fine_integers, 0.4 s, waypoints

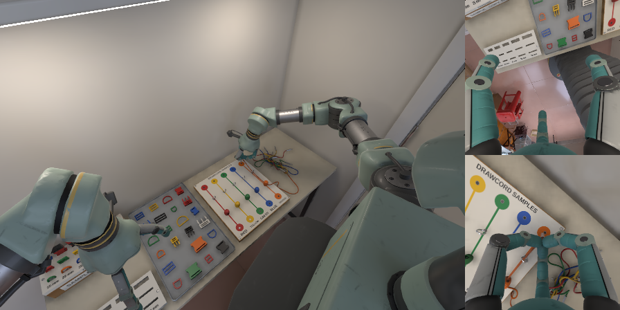R 535 -390 824, 24 12 -96, -7 -99 -14, 0, tips 0 -10 133, 8 4 132, -4 3 133. L 405 171 1071, 0 0 -100, 0 -100 0, 142, tips 0 82 147, 71 -41 147, -71 -41 147. Base. Camera 159 149 1537, 43 -54 -73, -78 -62 -1
53525,-39039,82351,-29888,1270,-3629,0,0,-954,13277,818,417,13153,-426,292,13298,40483,17074,107051,-31403,-3,33,14210,0,8201,14657,7109,-4105,14653,-7109,-4104,14653,0,0,0

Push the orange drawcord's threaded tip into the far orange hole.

53627,-39523,81665,-29885,1270,-3635,0,0,-675,13086,491,263,12941,71,3,12925,40498,17071,107043,-31405,-1,12,14210,0,8201,14656,7109,-4105,14652,-7109,-4104,14653,-15,-7,2
